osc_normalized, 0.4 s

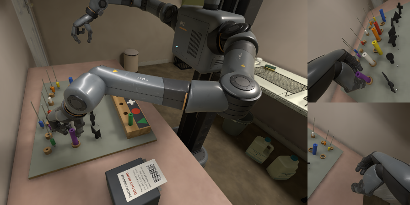R 558 -368 1021, 0 1 -100, 99 -10 0, 34, tips 16 21 123, 26 72 124, 6 73 125, -13 40 67. L 675 190 902, 0 0 -100, -69 72 0, 25, tips 17 -25 123, 25 -65 125, 6 -67 125, -13 -40 66. Base. Camera 621 606 1315, -40 -69 -60, -90 43 10

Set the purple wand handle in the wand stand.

[0.000, 0.000, 0.000, 0.000, 0.000, 0.000, 0.27, 0.000, 0.000, 0.000, 0.000, 0.000, 0.000, 0.000, 0.000, 0.000, 0.000, 0.000, 0.000, 0.002, 0.002, -0.021, 0.000, 0.000, 0.000, 0.78, 0.000, -0.034, 0.000, -0.004, 0.053, -0.005, 0.000, 0.039, 0.000, 0.000, 0.000, 0.000, 0.000, 0.000, 0.000]
